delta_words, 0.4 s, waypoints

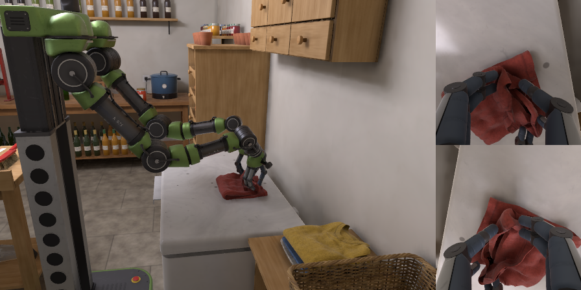R 164 583 1198, 1 100 2, -76 2 -65, 32, tips 0 -25 145, 12 24 146, -12 24 147. L 144 582 1320, 2 100 -1, 93 -2 -38, 33, tips 0 25 145, 12 -25 146, -12 -25 146. Base. Camera 1484, 0 32 95, 100 -1 0

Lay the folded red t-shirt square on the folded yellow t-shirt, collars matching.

R right 60 up 1 away 11 tipaway 3 tipright 13 close 1t500500500i500500500m500500500 L right 60 up 1 away 8 tipaway 1 tipright 14 close 1t500500500i500500500m500500500 B500500500
